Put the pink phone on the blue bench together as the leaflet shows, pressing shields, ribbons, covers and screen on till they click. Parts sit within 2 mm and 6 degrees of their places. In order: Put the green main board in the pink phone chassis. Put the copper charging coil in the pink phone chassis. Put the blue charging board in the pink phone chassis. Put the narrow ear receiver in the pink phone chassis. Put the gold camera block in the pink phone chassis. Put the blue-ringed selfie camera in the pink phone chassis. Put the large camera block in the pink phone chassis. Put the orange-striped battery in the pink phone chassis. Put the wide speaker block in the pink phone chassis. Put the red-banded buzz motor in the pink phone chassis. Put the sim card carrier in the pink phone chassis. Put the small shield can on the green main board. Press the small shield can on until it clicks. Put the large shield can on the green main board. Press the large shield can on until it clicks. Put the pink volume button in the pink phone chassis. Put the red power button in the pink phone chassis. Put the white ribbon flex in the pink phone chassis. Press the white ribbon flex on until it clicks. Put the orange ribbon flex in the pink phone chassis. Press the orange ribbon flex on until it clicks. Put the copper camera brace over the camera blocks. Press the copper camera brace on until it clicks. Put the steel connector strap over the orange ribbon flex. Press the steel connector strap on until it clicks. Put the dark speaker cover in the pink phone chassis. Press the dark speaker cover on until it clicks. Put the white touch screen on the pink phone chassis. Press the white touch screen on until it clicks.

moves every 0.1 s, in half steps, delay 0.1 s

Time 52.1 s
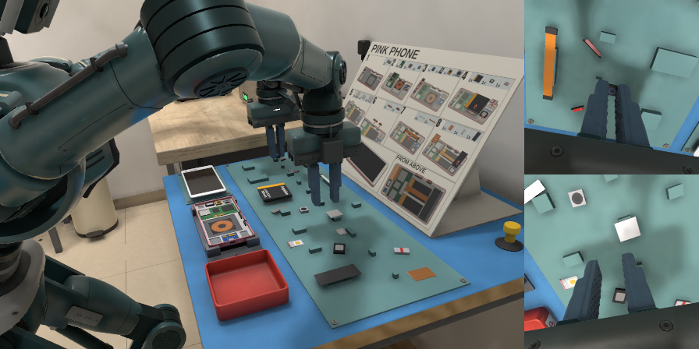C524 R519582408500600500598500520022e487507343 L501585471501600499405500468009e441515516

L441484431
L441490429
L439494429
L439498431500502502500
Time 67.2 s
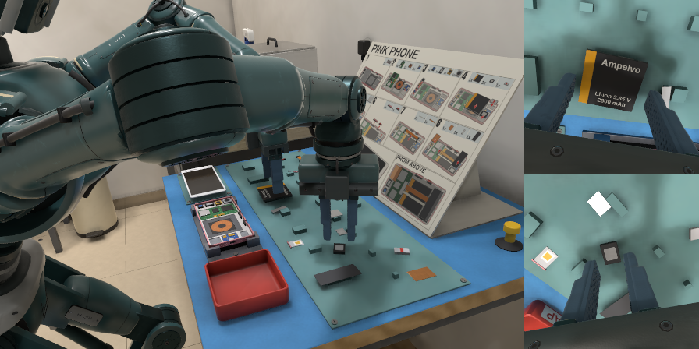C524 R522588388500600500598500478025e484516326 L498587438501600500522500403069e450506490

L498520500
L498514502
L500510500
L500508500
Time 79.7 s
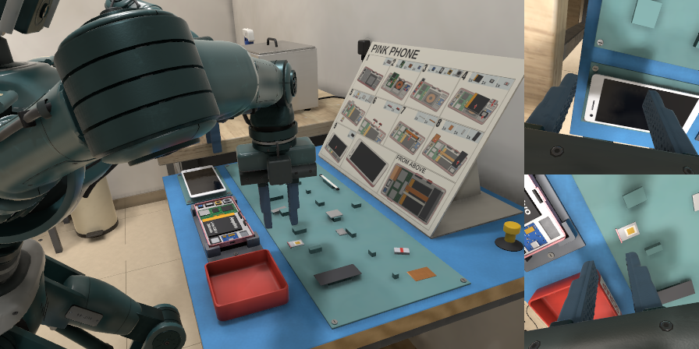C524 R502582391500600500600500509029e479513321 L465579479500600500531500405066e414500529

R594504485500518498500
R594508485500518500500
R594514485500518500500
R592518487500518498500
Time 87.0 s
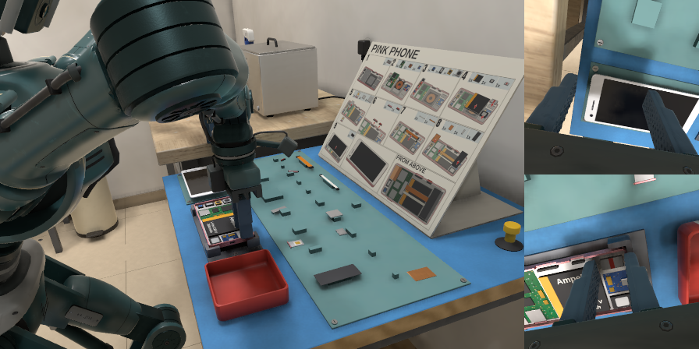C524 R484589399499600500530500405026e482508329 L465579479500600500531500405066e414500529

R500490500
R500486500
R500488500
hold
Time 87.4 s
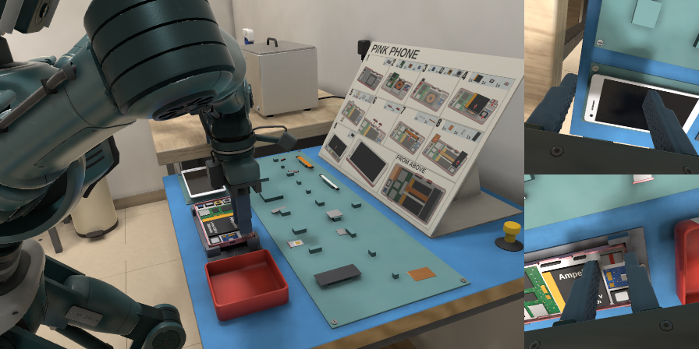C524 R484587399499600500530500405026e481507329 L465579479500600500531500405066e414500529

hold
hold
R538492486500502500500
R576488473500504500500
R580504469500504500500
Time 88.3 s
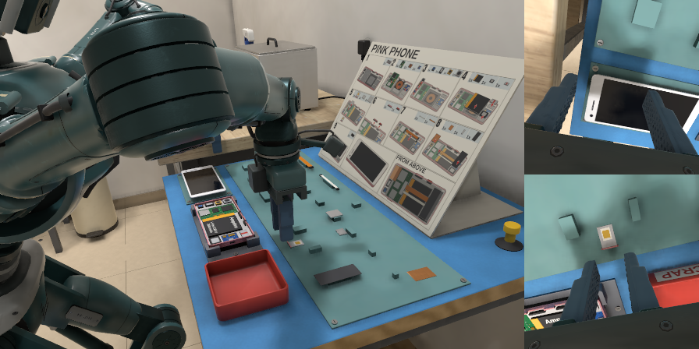C524 R500588393498600500527501404026e481514323 L465579479500600500531500405066e414500529

hold
R500502500
R500514502
R500524502500498498500
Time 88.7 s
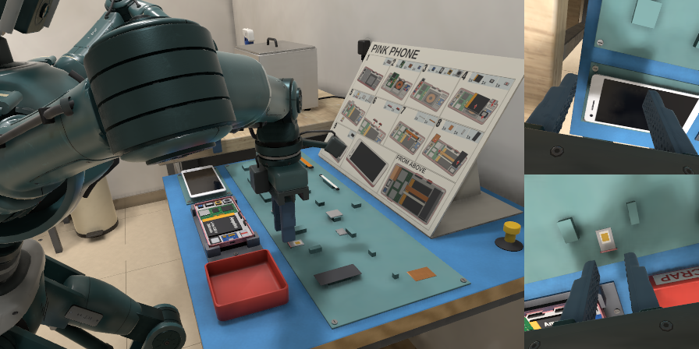C524 R501588393499600500527501404026e481514323 L465579479500600500531500405066e414500529

R500524502
R498520502
R498514500
R500510500
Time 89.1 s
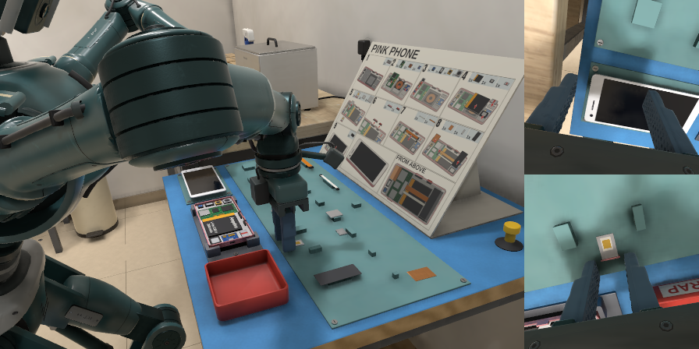C524 R501594394499600500528500404026e483516324 L465579479500600500531500405066e414500529

hold
hold
R500500500500500500494
hold
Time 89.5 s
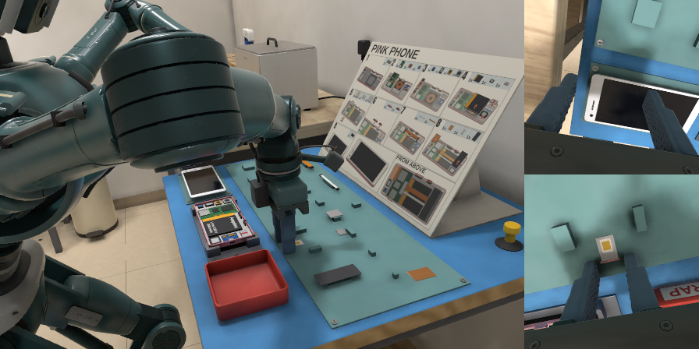C524 R501594394499600500528500404024e483516324 L465579479500600500531500405066e414500529

R500500500500500500494
R500500500500500500494
hold
hold
R500500500500500500494
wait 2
R500490500
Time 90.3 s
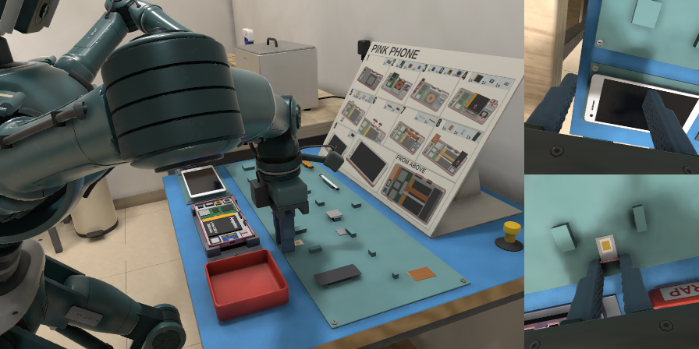C524 R501594394499600500528500404018e483516324 L465579479500600500531500405066e414500529

R500480500
R500472500
R498468502
R484468508
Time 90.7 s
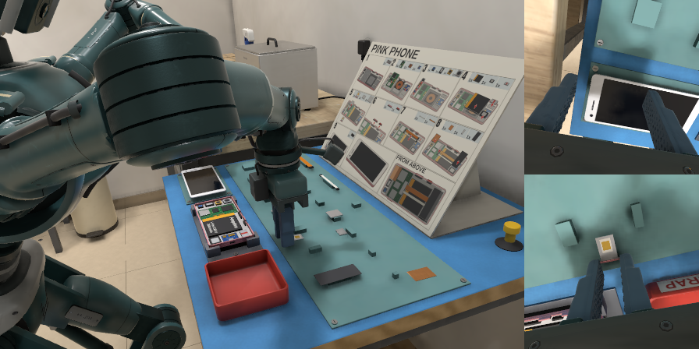C524 R501590394499600500528500404018e482515324 L465579479500600500531500405066e414500529

R466472516
R446478527500498498500e498476516
R428482537e500470526
R420488541e504470534
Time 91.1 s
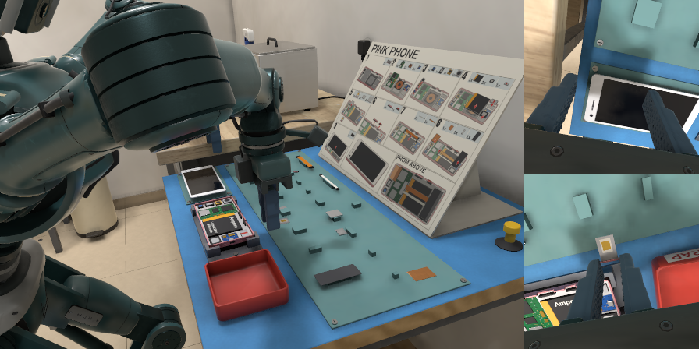C524 R491584398501600500529500404018e481509327 L465579479500600500531500405066e414500529

R418496541502498500500e506472540
R418502541
R418506539502498500500
R416510541
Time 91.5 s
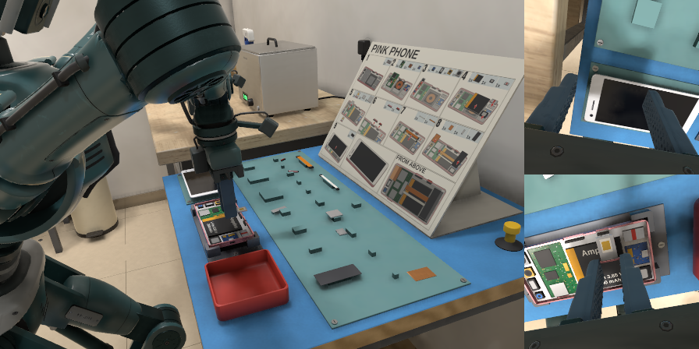C524 R473583407501600500530500405018e483503338 L465579479500600500531500405066e414500529

R420514541500498500500
R430518535500498500500
R440520529502498500500
R460518520502498500500
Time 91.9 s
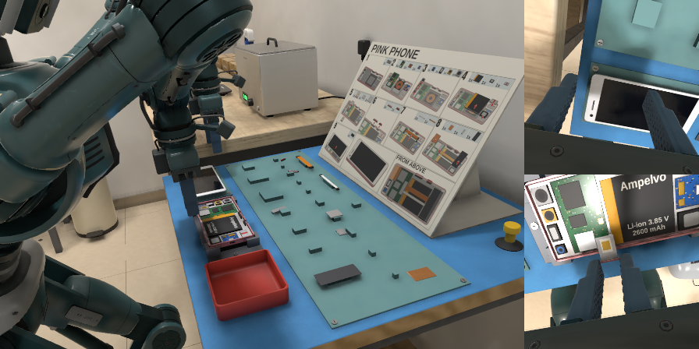C524 R459586414502600500531499405018e485500351 L465579479500600500531500405066e414500529

R476512512
hold
R498502500
hold
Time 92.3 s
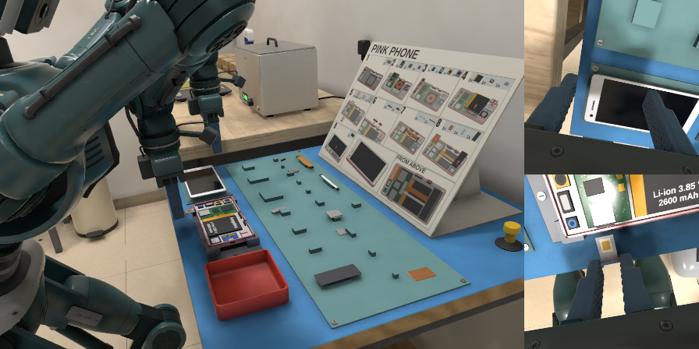C524 R452589417502600501532500405018e485499359 L465579479500600500531500405066e414500529

hold
R502504498498500502500
R504510498498500504500
R506510500498500504500
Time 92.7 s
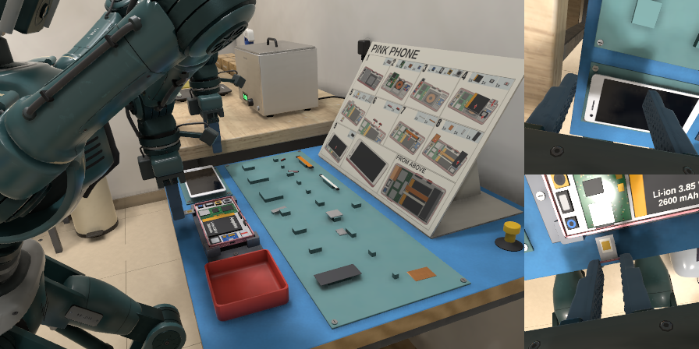C524 R453589416502600500532500405018e485500359 L465579479500600500531500405066e414500529

R504506500
R502502500
R502502500
hold
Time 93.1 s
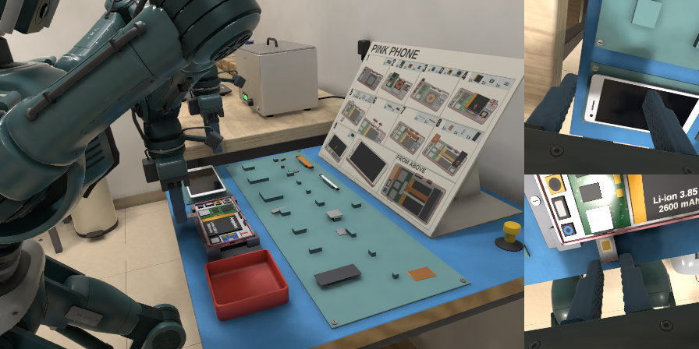C524 R453591416500600499532499405018e486501359 L465579479500600500531500405066e414500529

R502502502
hold
R500502500
hold
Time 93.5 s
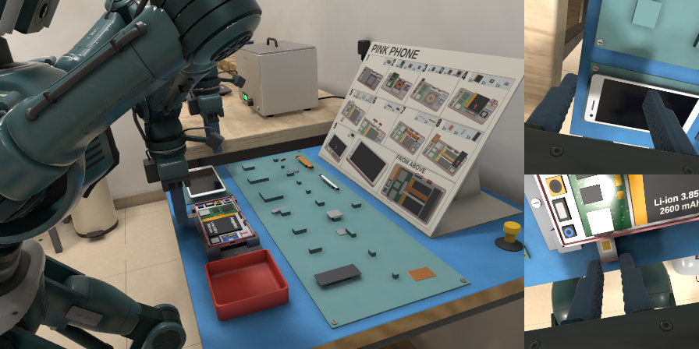C524 R454591417500600499532499405018e486501359 L465579479500600500531500405066e414500529

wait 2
R502500500
hold
R504500500
hold
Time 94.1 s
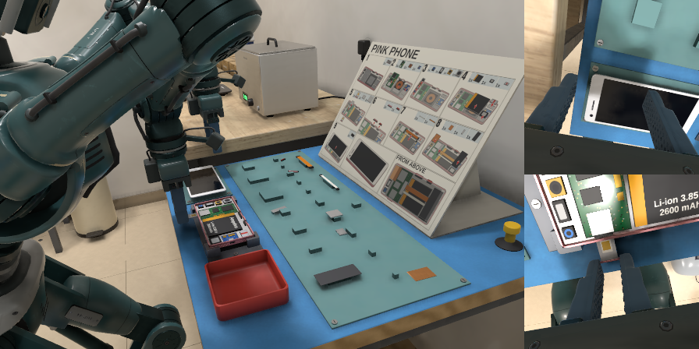C524 R454591417500600499532499405018e486501359 L465579479500600500531500405066e414500529

hold
hold
R504500502500500500490
R510500504
R512500504e498498500
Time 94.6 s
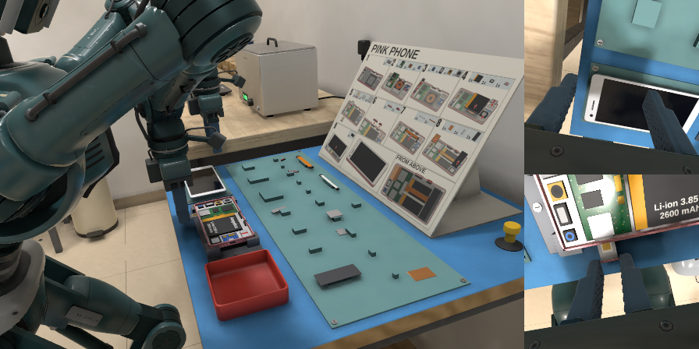C524 R455591417500600499532499405018e487502358 L465579479500600500531500405066e414500529

R510500504
R510500504
R510500502
R506500502
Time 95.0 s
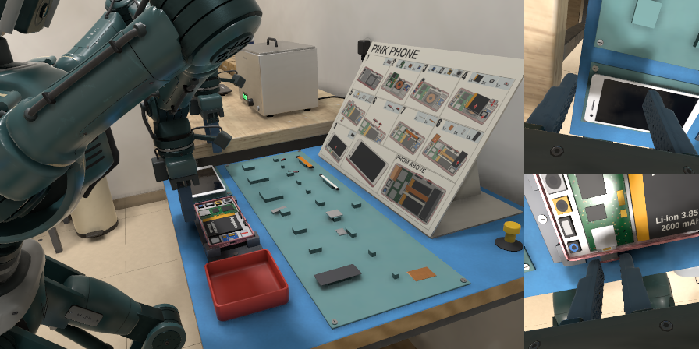C524 R457591418500600499532499405018e487502358 L465579479500600500531500405066e414500529

R502500500500500500510
R500500500500500500505
hold
hold
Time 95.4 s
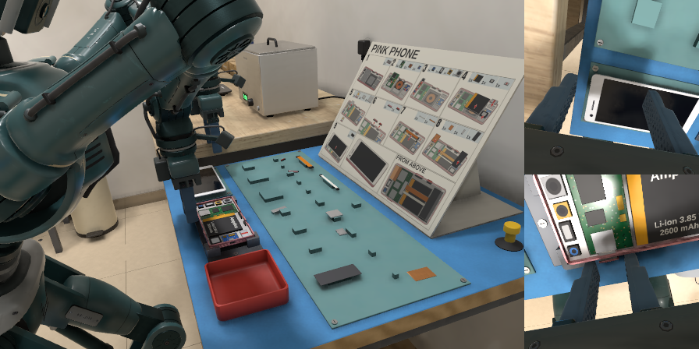C524 R458591418500600499532500405023e487502358 L465579479500600500531500405066e414500529

hold
R494500498
R490500498
R492502498
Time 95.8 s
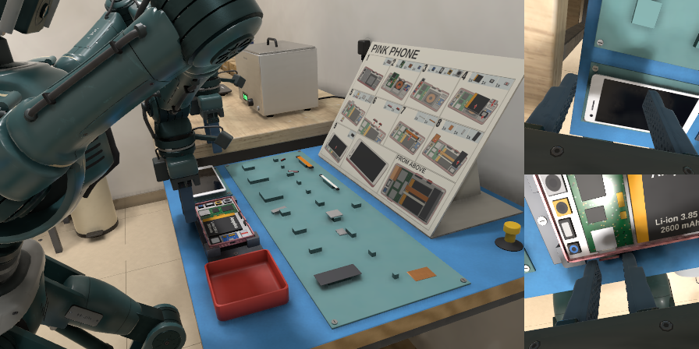C524 R457591418500600499532499405023e487502358 L465579479500600500531500405066e414500529

R494506498
R496504498
hold
hold
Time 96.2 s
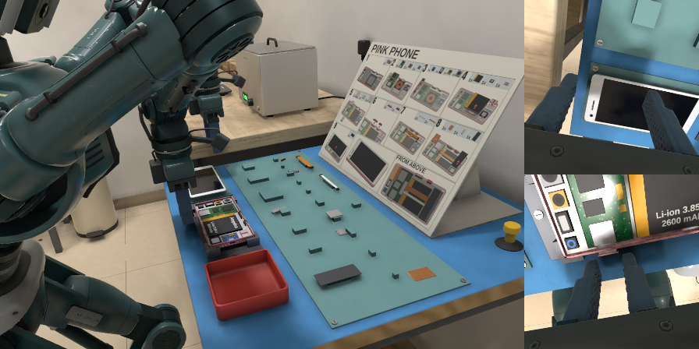C524 R456592417500600499532499405023e487502358 L465579479500600500531500405066e414500529

R500500500500500500477
hold
hold
hold
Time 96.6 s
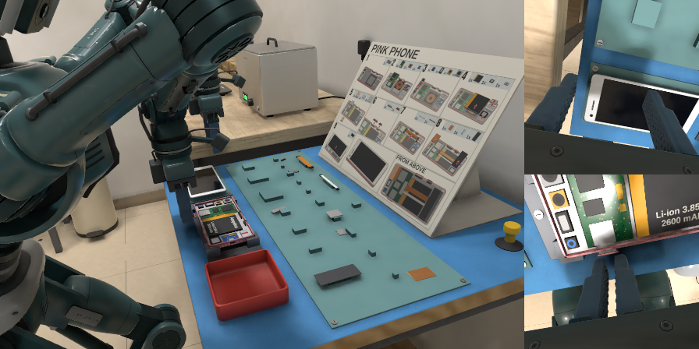C524 R456592417500600499532500405004e487502358 L465579479500600500531500405066e414500529

hold
hold
R502500500
R508500502
R512500504
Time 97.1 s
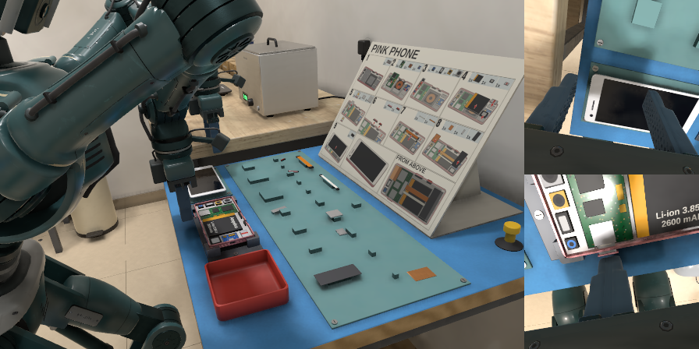C524 R456592417500600499532499405000e487502358 L465579479500600500531500405066e414500529

R510500504
R506500502
hold
hold
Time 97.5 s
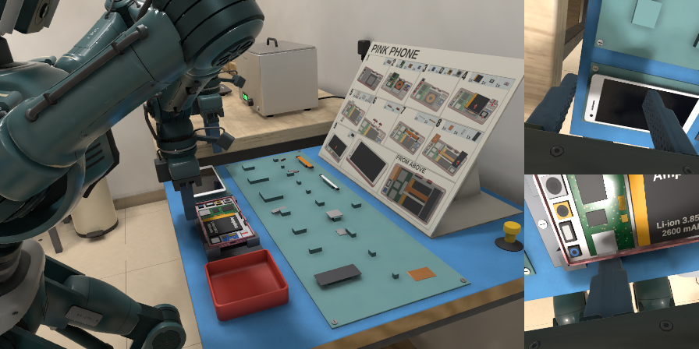C524 R458592418500600499532500405000e487502358 L465579479500600500531500405066e414500529

R498498500
R496494498
R496484498
R502474500500500500525
R520472496
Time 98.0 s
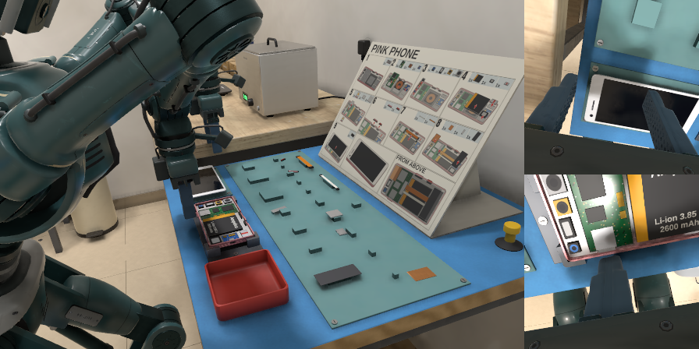C524 R457589418500600499532500405000e486501356 L465579479500600500531500405066e414500529

R540476488
R564480481
R584484477
R594490475498502500500
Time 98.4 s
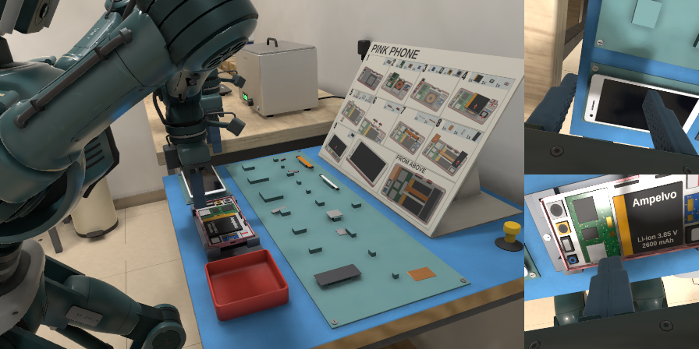C524 R466584416500600500532500405003e486502348 L465579479500600500531500405066e414500529

R594494475e498516458
R594498475500502500500e498516464
R596500473
R594504473500502498500
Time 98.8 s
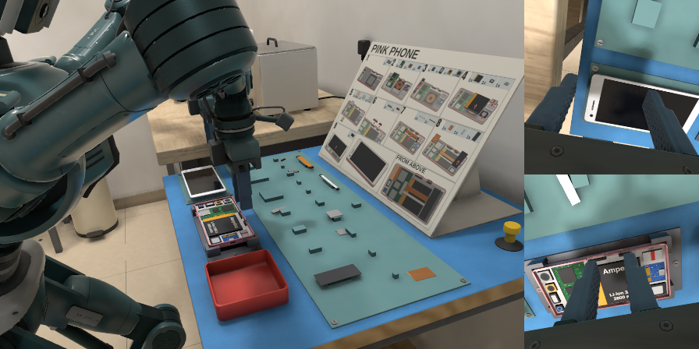C524 R487583410499600500531500405025e485507338 L465579479500600500531500405066e414500529

R594508475
R592510475
R590514475500502500500
R582516477
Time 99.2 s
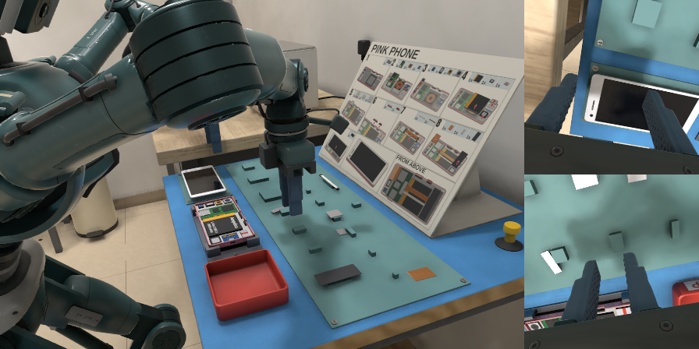C524 R507584405499600500530501405025e486512335 L465579479500600500531500405066e414500529

R568516481
R546514488500502498500
R526508494
R512504498
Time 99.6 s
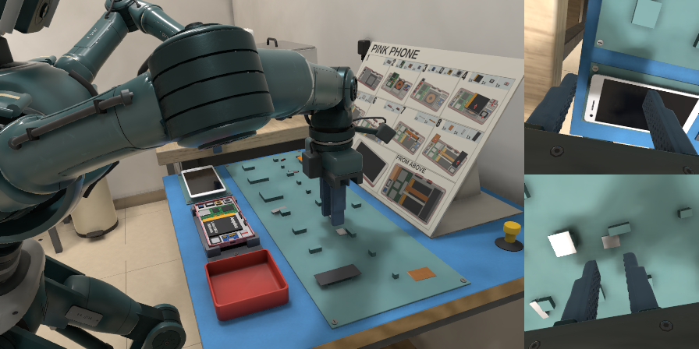C524 R523588401499600501528501404025e489517336 L465579479500600500531500405066e414500529

hold
hold
hold
hold
R500512502500502500500
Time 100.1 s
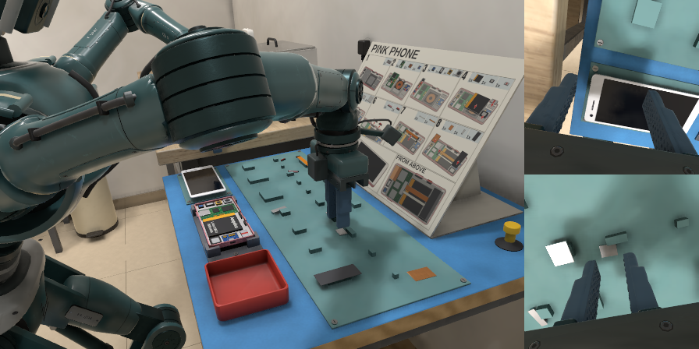C524 R524588400499600501528501404025e489517336 L465579479500600500531500405066e414500529

R498526502500504500500e504502508
R498526502500504500500
R500518502
R500514500500502500500
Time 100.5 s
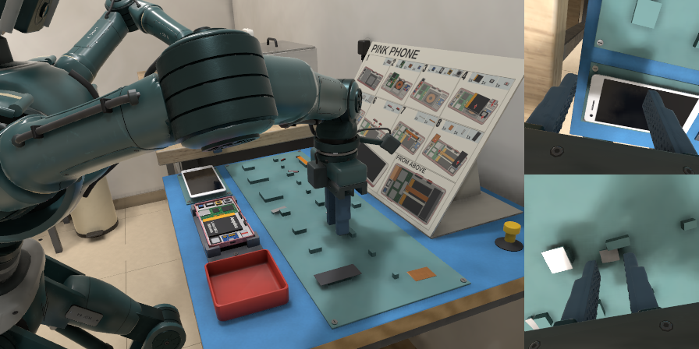C524 R524592401500600501526501404025e489517337 L465579479500600500531500405066e414500529

R500510500
hold
hold
R500500500500500500496
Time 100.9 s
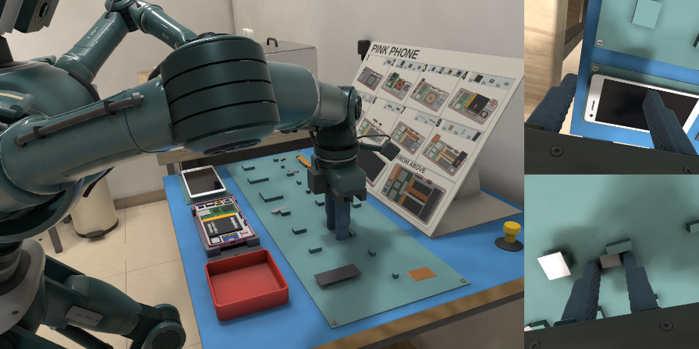C524 R523594401500600501525501403025e490518337 L465579479500600500531500405066e414500529

hold
R500500500500500500496
R500500500500500500496
R500500500500500500496
